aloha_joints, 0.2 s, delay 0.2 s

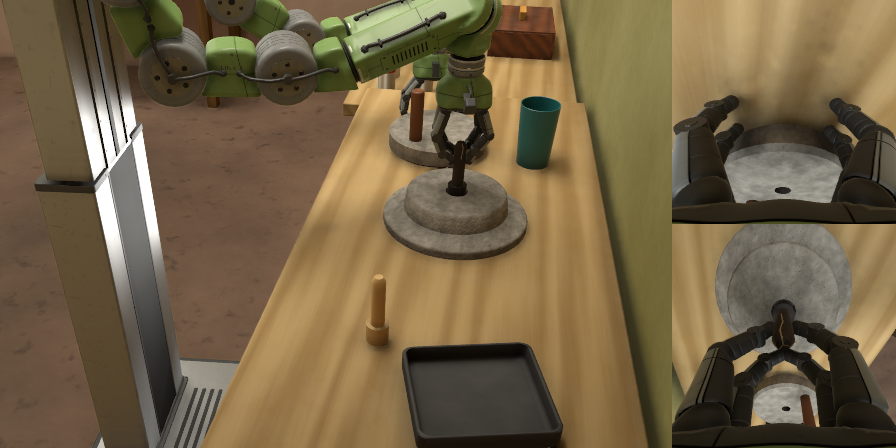R joints -14 17 56 38 124 143 -47, 588 -67 1061, 0 1 -100, -100 -8 0, 14, tips 18 -15 146, 18 15 146, -18 5 145, -18 -5 145. L joints 19 17 26 62 58 -136 -141, 554 331 951, 1 -12 -99, 100 8 0, 101, tips 18 59 146, 18 -58 147, -18 -58 147, -18 59 147. Torso joints 828. Base. Camera 482 -1227 1646, -8 84 -54, 100 9 -1
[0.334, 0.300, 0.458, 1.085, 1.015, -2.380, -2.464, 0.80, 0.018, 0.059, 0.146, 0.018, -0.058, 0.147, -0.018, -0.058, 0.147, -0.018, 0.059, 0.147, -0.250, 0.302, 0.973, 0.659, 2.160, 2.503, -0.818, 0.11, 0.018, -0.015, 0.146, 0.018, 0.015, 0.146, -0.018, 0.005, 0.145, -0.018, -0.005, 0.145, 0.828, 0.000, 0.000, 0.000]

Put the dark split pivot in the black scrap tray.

[0.333, 0.300, 0.457, 1.084, 1.014, -2.379, -2.465, 0.81, 0.018, 0.059, 0.146, 0.018, -0.059, 0.147, -0.018, -0.059, 0.146, -0.018, 0.060, 0.146, -0.235, 0.315, 1.099, 0.568, 2.074, 2.609, -0.919, 0.00, 0.018, 0.011, 0.131, 0.018, -0.023, 0.123, -0.018, -0.029, 0.121, -0.018, 0.030, 0.121, 0.828, 0.000, 0.000, 0.000]
